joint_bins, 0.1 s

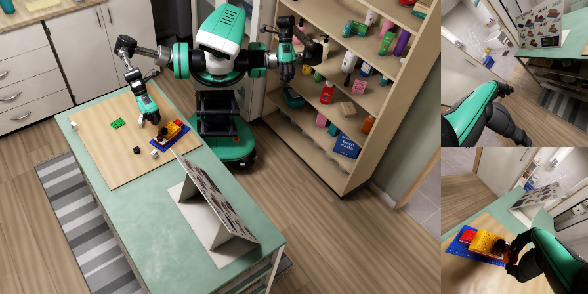R joints 8 118 31 94 129 -67 -17, 554 -309 136, -1 -2 -100, 82 57 -2, 24, tips 15 26 124, 24 65 126, 6 65 125, -10 42 56, -22 42 51. L joints 156 61 -70 105 100 -115 45, 421 276 276, 1 1 -100, -100 0 -1, 96, tips 15 12 123, 21 -106 124, 4 -106 125, -13 -107 122, -28 -104 102. Torso joints 75. Base. Camera 1761 -91 1412, -63 5 -78, 6 100 1

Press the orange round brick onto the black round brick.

120 131 132 126 133 130 119 25 128 128 128 128 128 128 128 128 128 128 128 128 128 128 128 128 128 128 128 128 128 128 255 128 128 128 128 128 128 128 128 128 128 128 128 128 128 128 128 128 128 128
